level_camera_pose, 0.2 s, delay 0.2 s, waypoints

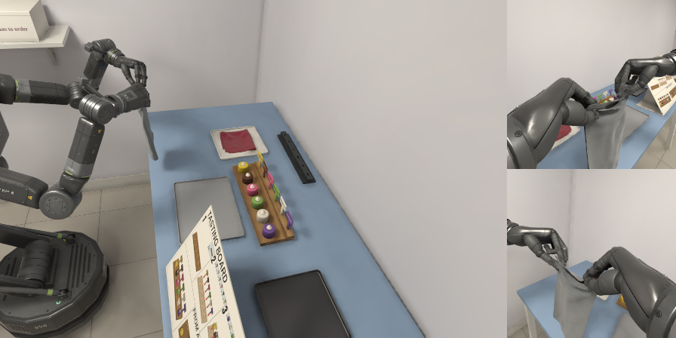R -353 592 1012, -3 70 71, 71 -49 51, 0, tips 15 41 125, 23 49 125, 7 49 127, -10 43 56, -22 42 51. L -383 592 1106, 36 70 -61, -87 49 5, 0, tips 14 -38 126, 25 -51 126, 6 -50 127, -10 -43 56, -22 -42 51. Base. Camera 1770, 5 66 75, 100 -7 0
R412648503497570571571451551000t500500500i500500500m500500500r500500500l500500500 L404648526536570439413549505000t500500500i500500500m500500500r500500500l500500500 B500500500

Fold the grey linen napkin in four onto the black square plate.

R412638503498571571570451551000t505536480i495482491m497481487l501500500 L405638527536570439413549505000t505459479i493519491m497519489 B499499501
